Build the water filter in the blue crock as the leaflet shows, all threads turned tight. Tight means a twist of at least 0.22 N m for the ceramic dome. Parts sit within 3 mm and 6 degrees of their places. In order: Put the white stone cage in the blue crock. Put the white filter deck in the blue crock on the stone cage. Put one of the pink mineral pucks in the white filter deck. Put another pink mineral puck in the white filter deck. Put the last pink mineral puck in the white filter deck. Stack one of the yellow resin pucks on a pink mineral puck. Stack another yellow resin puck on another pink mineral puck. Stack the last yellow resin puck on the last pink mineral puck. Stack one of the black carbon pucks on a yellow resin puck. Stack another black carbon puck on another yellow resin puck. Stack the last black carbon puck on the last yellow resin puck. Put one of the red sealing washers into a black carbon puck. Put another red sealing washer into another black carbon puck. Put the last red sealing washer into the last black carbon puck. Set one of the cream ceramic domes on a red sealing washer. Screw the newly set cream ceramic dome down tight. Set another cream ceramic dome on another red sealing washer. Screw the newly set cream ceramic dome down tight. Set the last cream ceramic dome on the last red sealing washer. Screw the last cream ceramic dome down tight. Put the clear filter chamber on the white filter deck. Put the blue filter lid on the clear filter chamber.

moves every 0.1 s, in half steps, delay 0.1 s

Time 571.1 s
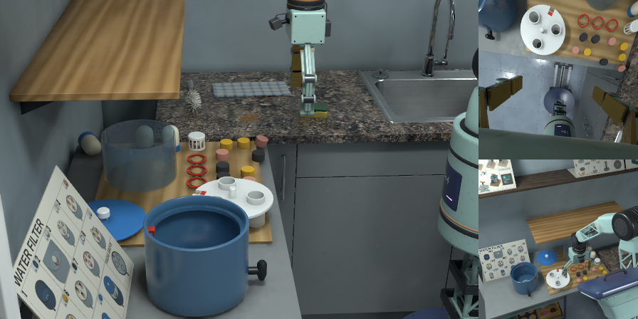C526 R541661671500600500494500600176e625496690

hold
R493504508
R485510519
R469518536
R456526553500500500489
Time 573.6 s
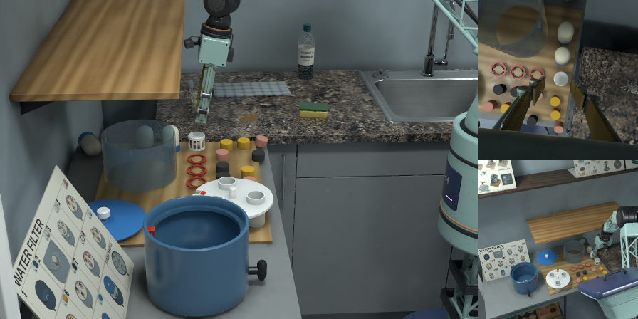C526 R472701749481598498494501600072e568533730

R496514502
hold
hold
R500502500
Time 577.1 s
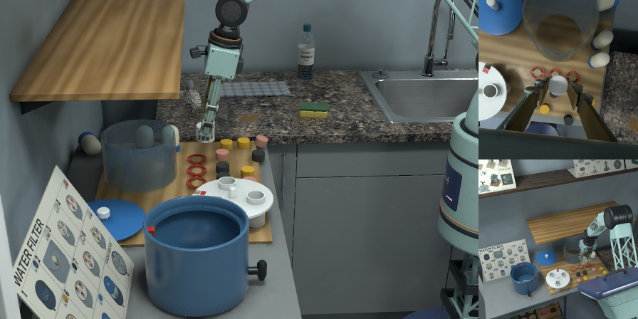C526 R479694708478598500495499600050e575524706

R511468370
R509468372
R507468372
R505472370
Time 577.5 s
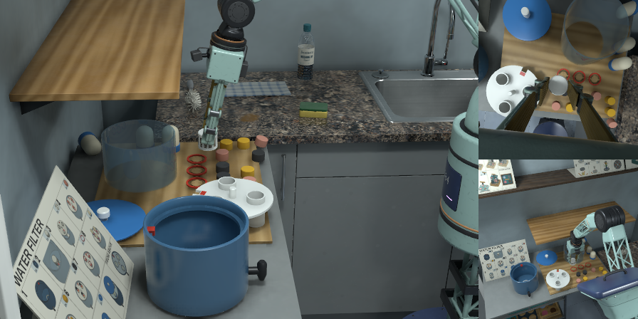C526 R481687680479598500495499600050e581520690

R505474370
R507474372
R505474372
R505476370
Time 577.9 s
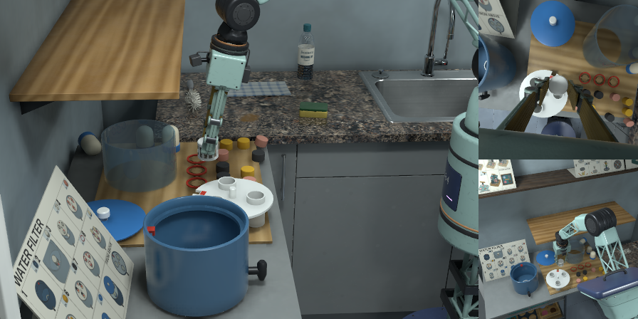C526 R483681652479598500495499600050e585519676

R505478368
R505478370
R505480370
R503480372
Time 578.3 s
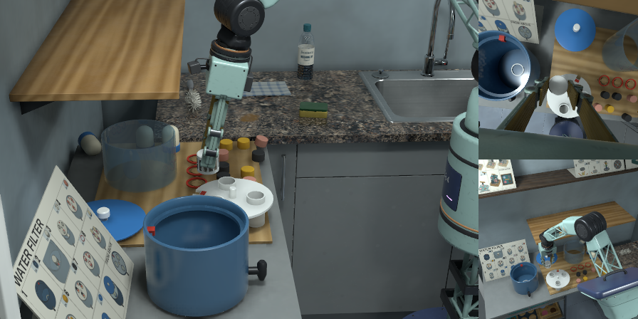C526 R484676623480598500494499600050e587521662

R503484372
R503486376
R500490388
R499496404
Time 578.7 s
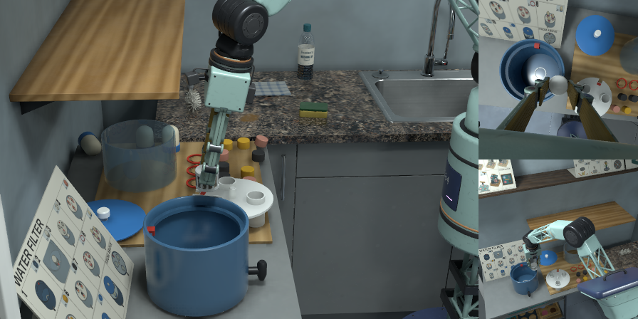C526 R485672595480598500494499600050e588526647

R499508424
R500516444
R498520470
R499520490
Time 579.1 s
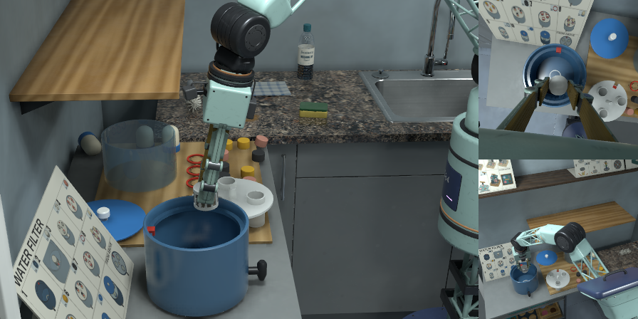C526 R485673578480598500494499600050e586532637

R500512500
hold
hold
hold
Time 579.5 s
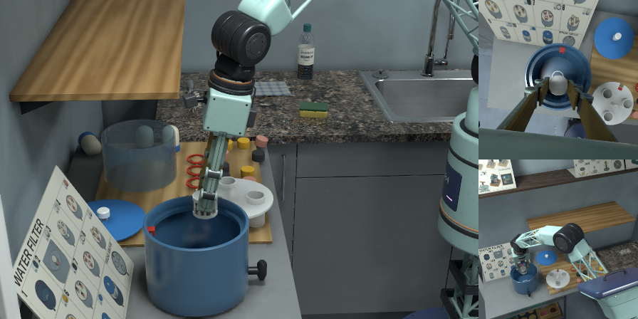C526 R485676576479598498494500600050e586533637

R496516500
R492534499
R486558499
R484574499
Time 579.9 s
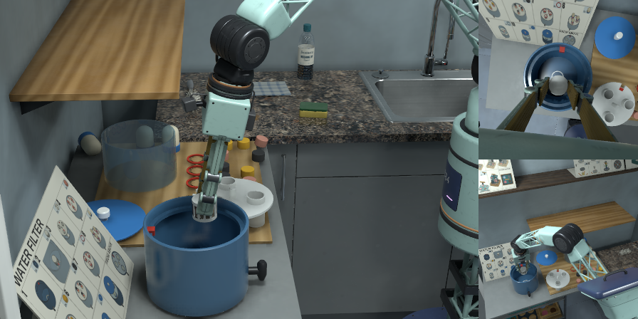C526 R484679576480598499494500600050e584535636

R482590499
R484598497
R490594499
R496584502
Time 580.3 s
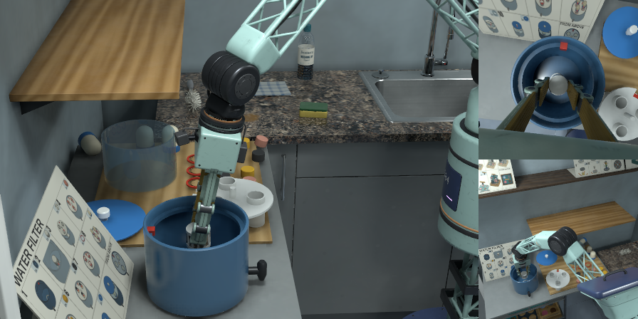C526 R481698576480598499494500600050e576546631

R500568502
R500552500
R502536500
R502522500
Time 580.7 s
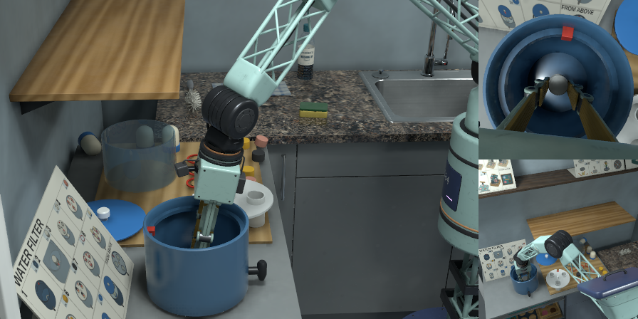C526 R480714576479598499494500600050e571554628

R500510500
hold
hold
hold
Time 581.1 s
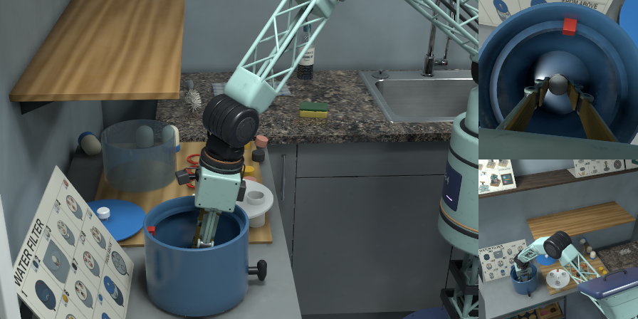C526 R480717576479598498494500600050e570555627

hold
R500502502
R500504502
R500506500
R500506500
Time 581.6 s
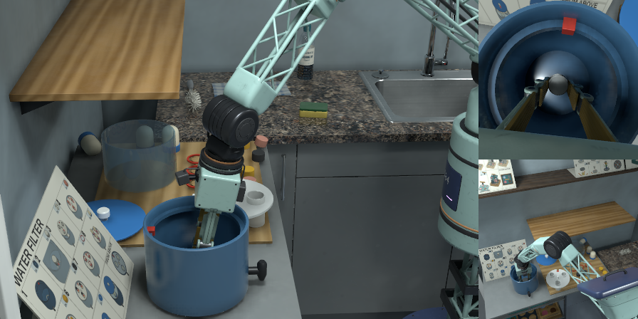C526 R480718576479598498494500600050e569556627

R500508500
R502508500
R502508500
R500504500
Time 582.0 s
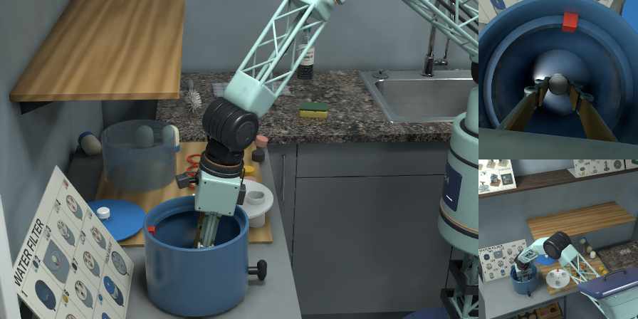C526 R480720576479598499494500600050e569557627

hold
hold
R500502500500500500522
hold
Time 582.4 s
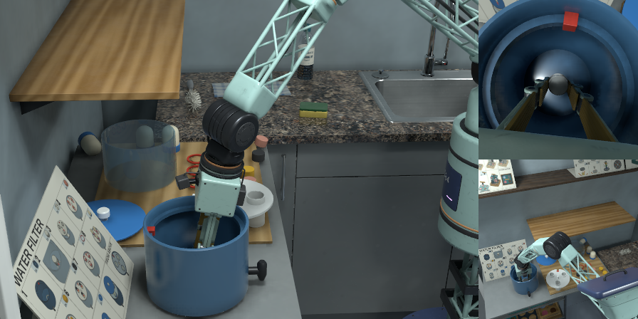C526 R480720576479598499494500600050e569557626

hold
hold
hold
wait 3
R500484500
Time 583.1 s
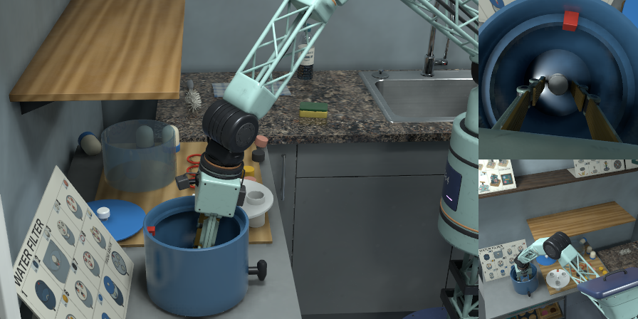C526 R480720576480598499494500600072e569557626

R500466500
R500442500
R500424500
R500408500
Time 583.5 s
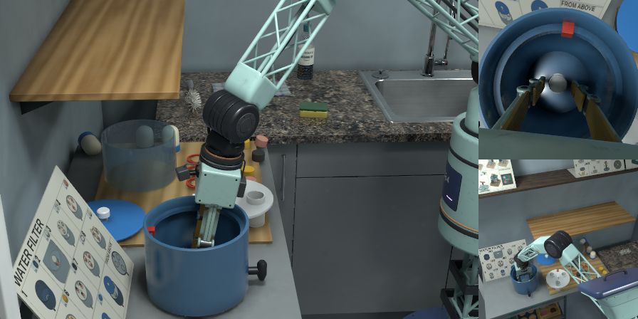C526 R480715576479598499494500600072e571553628

R500400502
R503406514
R510414533502502498491
R518428557500506494500
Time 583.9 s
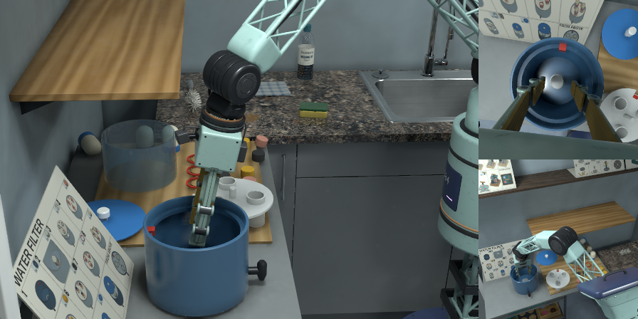C526 R481693577479598498494500600072e578542633

R523444576501512492473
R528466590501516488500
R532486594501518486477
R529504598501518486500
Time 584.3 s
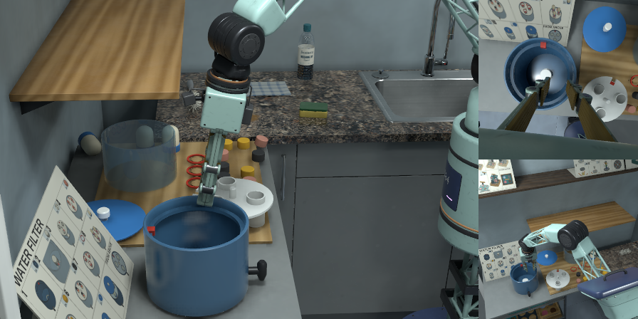C526 R485680590482598499500501600046e584531644

R529512600501518486493
R529520598501518486500
R527522600501518486500
R523526600501518486500
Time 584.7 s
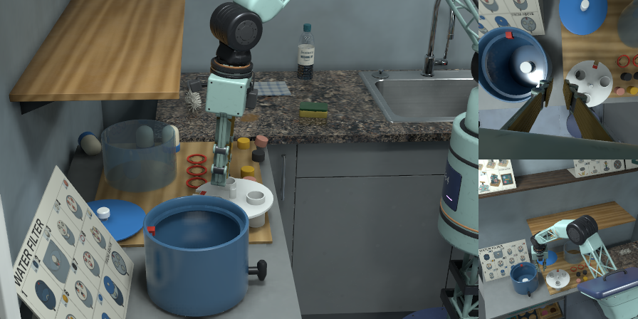C526 R492682614491600500515502599029e584526656

R519526600501516488500
R516528589501512490500
R513530577502508494500
R508534557502504496500
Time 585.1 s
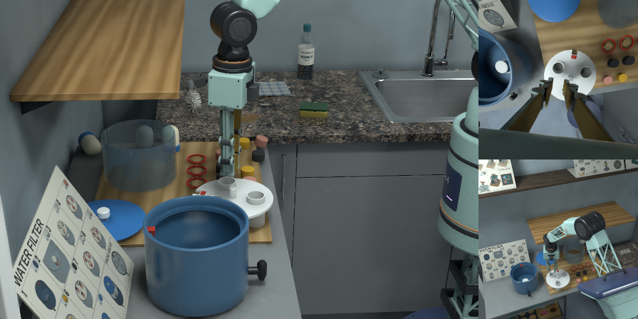C526 R497687635498600499526501596029e581524667

R505536538
R503530520
R502522506
R500512500
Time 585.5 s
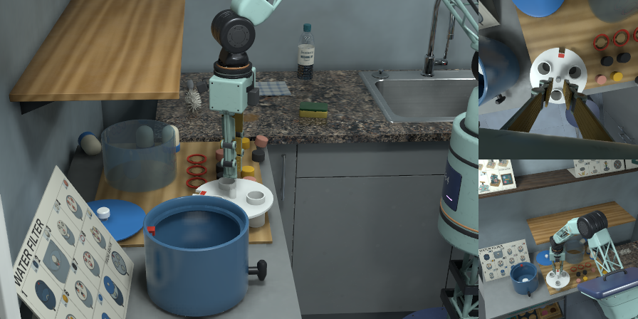C526 R498695644500600499528501596029e577526670

hold
hold
hold
R500510498
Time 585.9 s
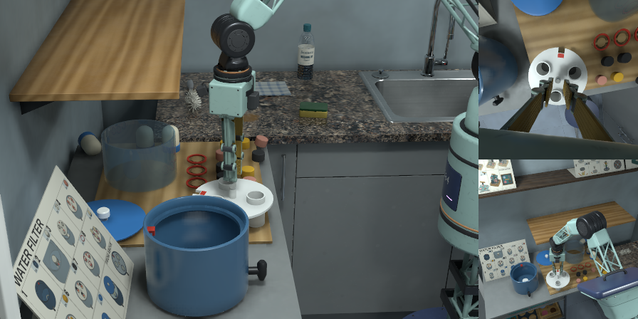C526 R498696644500600500528500596029e576527670

R500524498
R498536500
R498542500
R500538500
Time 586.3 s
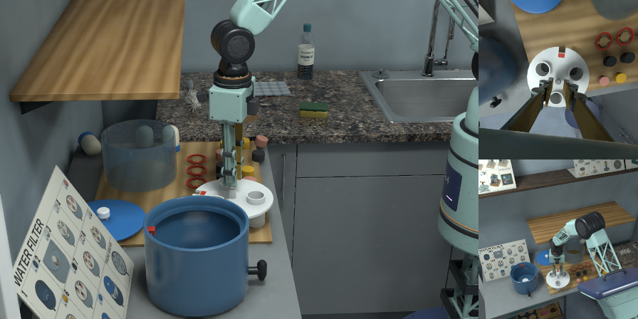C526 R498700644500600500528500596029e574530669

R500530500
R502520500
R502516500
hold
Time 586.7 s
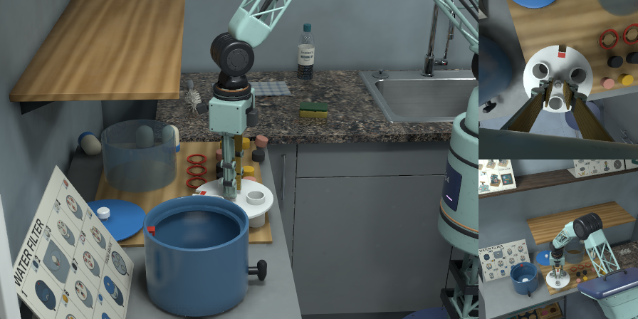C526 R498707644500600500528500596029e570533668

hold
hold
R500500500500502500471
hold
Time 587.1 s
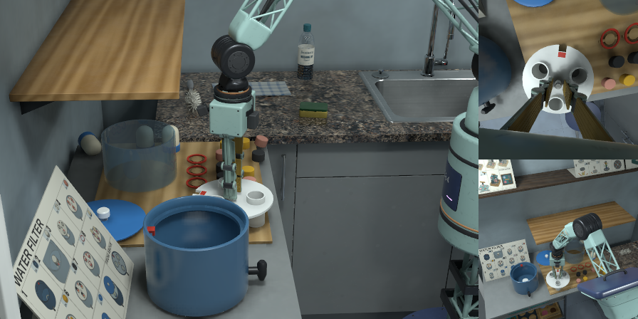C526 R498708644500600500528500596029e570533668

hold
hold
hold
hold
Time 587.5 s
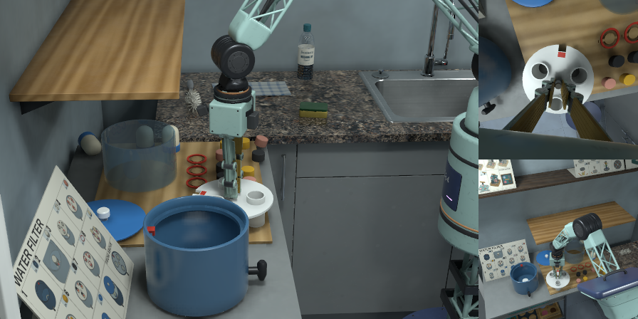C526 R498709644500600500529500596017e570534668

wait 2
R500484500
R500462500
R498434494
R497414486
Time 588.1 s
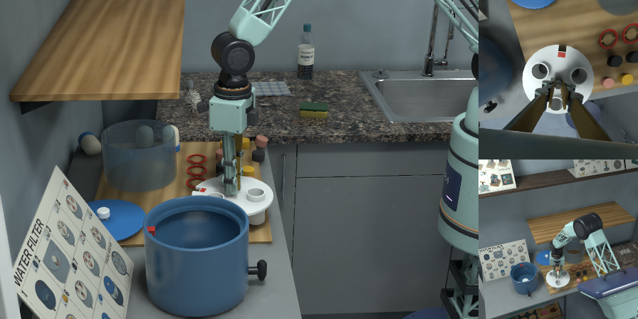C526 R498705644500600500529500596017e572532668

R496400476500498498500
R492398465500494500500
R489402453500490500500
R486406441500486500500
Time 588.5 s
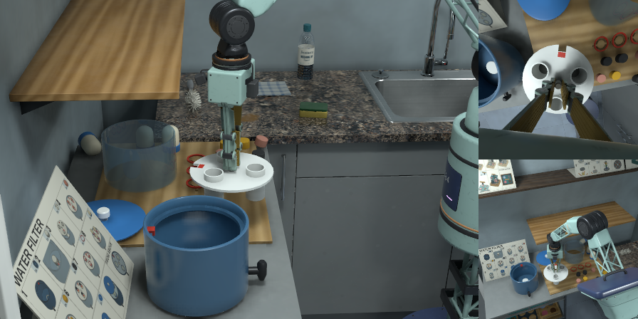C526 R497685639500600500527500596017e582523669

R483416433500482500500
R479424426500480500500
R476434416500480500500
R474446408498480500500
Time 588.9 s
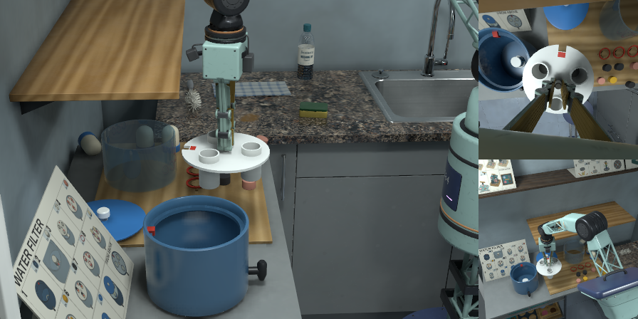C526 R493666625500600501514499599017e587521664

R475462400498480500500
R475476396498484502500
R475492394498488502500
R475506396
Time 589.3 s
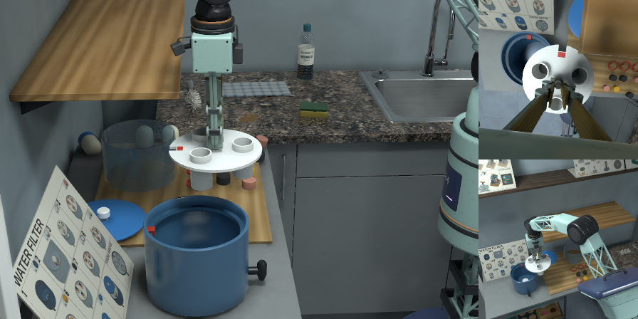C526 R488656604501600501500499600017e584527653

R471528402496496502500
R470550412
R474570434496500504500
R481578457
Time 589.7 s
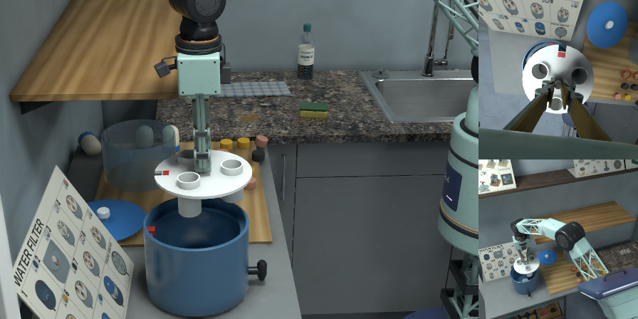C526 R482661582501600502496498600017e576540640

R490572477
R495560492
R498540500
R500524502
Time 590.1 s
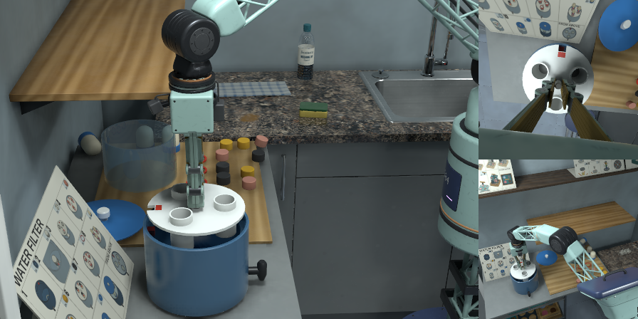C526 R479677576500600501497499600017e571548634

R502512500
hold
R500498500
hold
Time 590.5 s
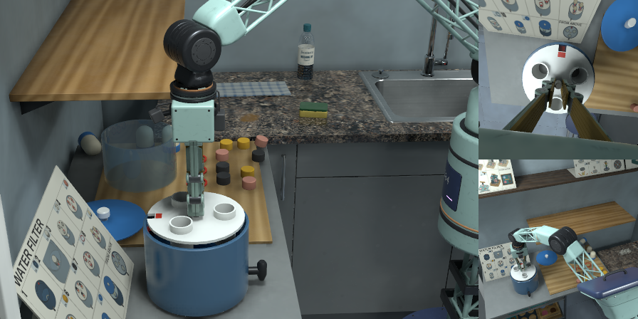C526 R480681576500600500497500600017e571549634

hold
R500500502
R500502502
R500506500
R500508498
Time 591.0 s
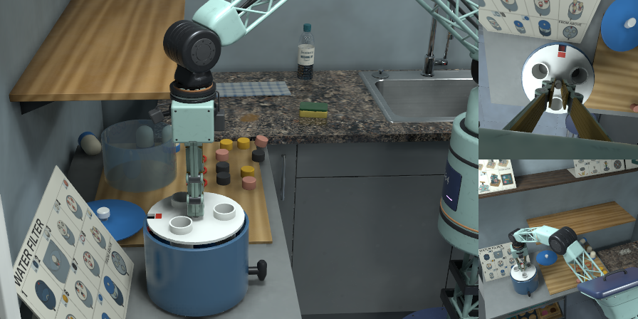C526 R479681576500600500497500600017e571549634

R500510500
R500510500
R500508500
R500508500
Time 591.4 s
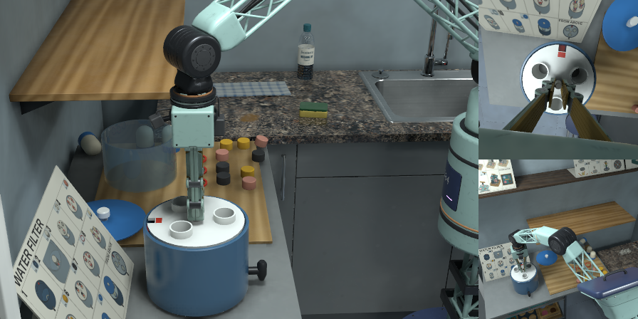C526 R479684576500600500497500600017e570550633

R500508500
R500510500
R500510500
R500510500
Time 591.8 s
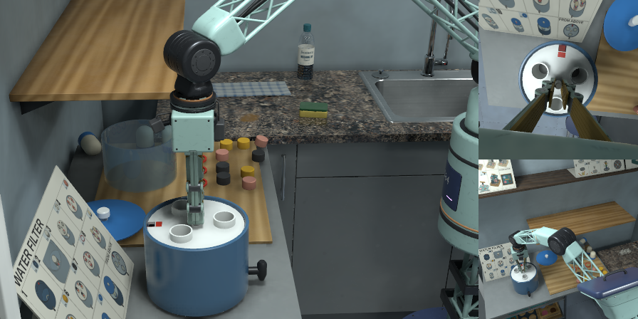C526 R479686576500600500497500600017e570551633

R502510500
R502508500
R500504500
hold
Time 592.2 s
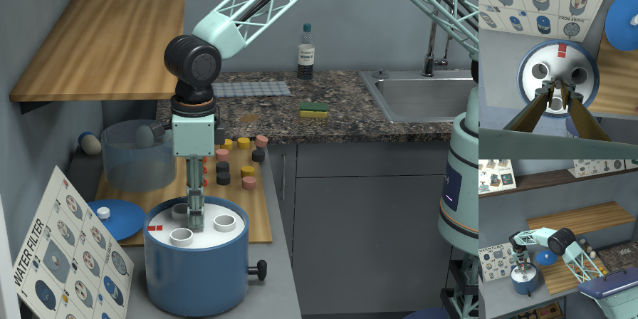C526 R479688576500600500497500600017e569552633

hold
R500504500500500500512
hold
hold
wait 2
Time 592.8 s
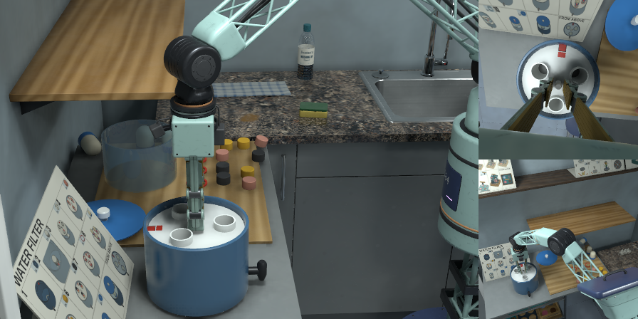C526 R479689576500600500497500600029e569552633

hold
hold
R500482502
R502466504
R513454515
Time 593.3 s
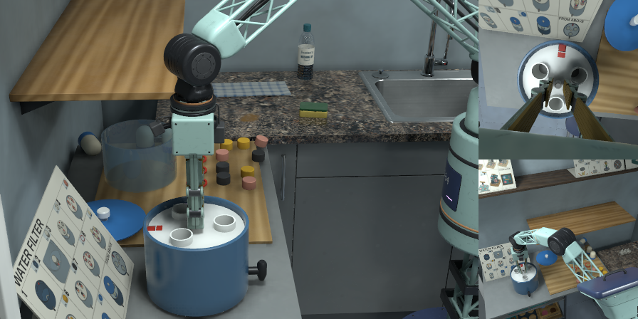C526 R479686576500600500497500600029e569551633

R524454528
R540466553
R553484574500500498504
R554502586
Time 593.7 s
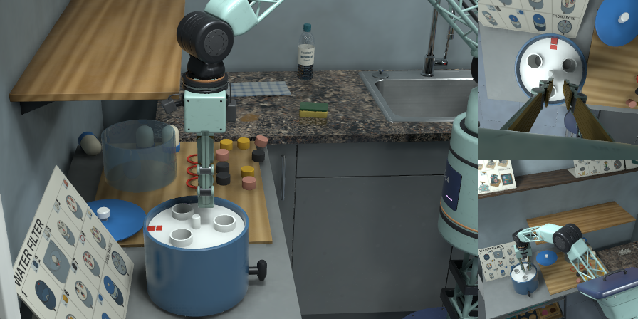C526 R486679585499600500497500600029e575542638

R550508592502500498510
R541514597
R535516601502498496508
R525518602
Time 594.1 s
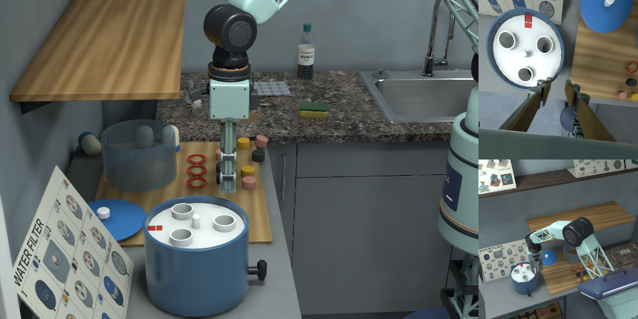C526 R496681605498600499496501600042e582529650

R521520604502500496505
R519522604
R515524603
R513524603504498498500
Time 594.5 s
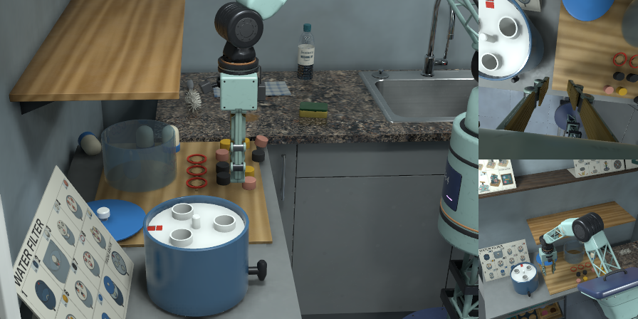C526 R501685625499600499496501600052e584524662

R513526603
R513530601
R513530601502500498503
R513530601
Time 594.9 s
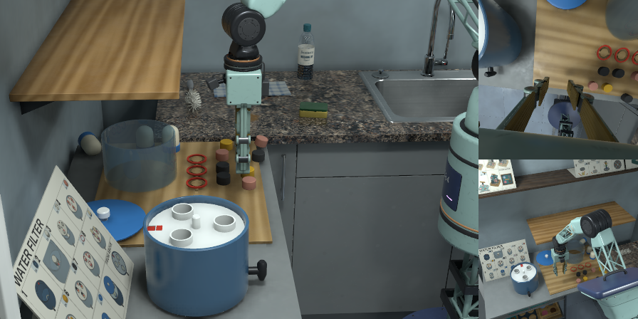C526 R504692650500600499495501600052e582522673

R513530601504498500500
R511534599
R511536597
R510540589
